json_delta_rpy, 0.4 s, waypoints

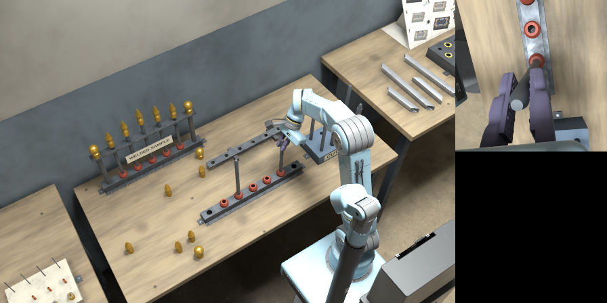R 476 17 215, -2 47 -88, 100 3 0, 13. Base. Camera -380 672 1562, 55 -28 -79, -52 -85 -6

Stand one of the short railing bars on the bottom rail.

{"arm": {"position": {"x": -0.1, "y": 0.2, "z": -2.0}, "grip": 0.35}, "base": {"forward": 0.0, "left": -0.1, "turn_left": 0.0}}
